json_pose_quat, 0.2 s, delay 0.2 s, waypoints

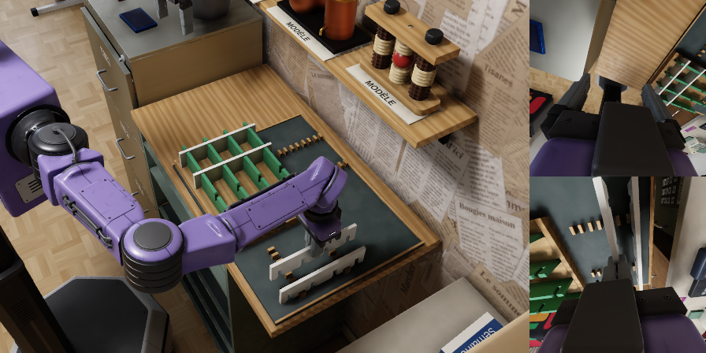R 394 -590 82, 0 0 -100, -24 -97 0, 7. L 537 40 284, 0 0 -100, 0 -100 0, 94. Base. Camera -134 -987 1019, 47 49 -74, 72 -69 0
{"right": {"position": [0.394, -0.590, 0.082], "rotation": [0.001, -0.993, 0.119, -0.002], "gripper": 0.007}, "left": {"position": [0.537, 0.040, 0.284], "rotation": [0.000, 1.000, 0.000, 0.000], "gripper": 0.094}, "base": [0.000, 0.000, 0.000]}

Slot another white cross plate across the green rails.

{"right": {"position": [0.402, -0.516, 0.161], "rotation": [0.000, -0.993, 0.116, 0.003], "gripper": 0.000}}
